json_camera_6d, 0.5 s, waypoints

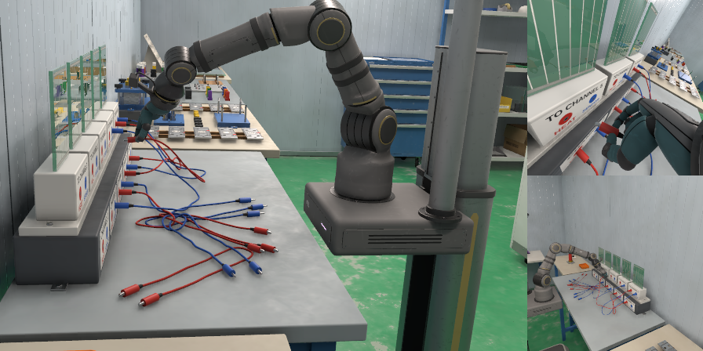R -284 -72 1331, -37 93 2, -28 -14 95, 2, tips 15 29 90, 16 48 91, 5 38 53. Base. Camera 439, 5 -96 -26
{"arm": {"position": [-0.284, -0.072, 1.331], "rotation": [-0.884, -0.348, -0.312, -0.281, -0.138, 0.950], "gripper": 0.002, "thumb": [0.015, 0.029, 0.090], "index": [0.016, 0.048, 0.091], "middle": [0.005, 0.038, 0.053]}, "base": [0.000, 0.000, 0.000]}

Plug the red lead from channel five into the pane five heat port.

{"arm": {"position": [-0.318, -0.046, 1.311], "rotation": [-0.864, -0.465, -0.191, -0.066, -0.270, 0.960], "gripper": 0.000, "thumb": [0.017, 0.043, 0.083], "index": [0.018, 0.034, 0.082], "middle": [0.005, 0.038, 0.053]}, "base": [0.000, 0.000, 0.000]}
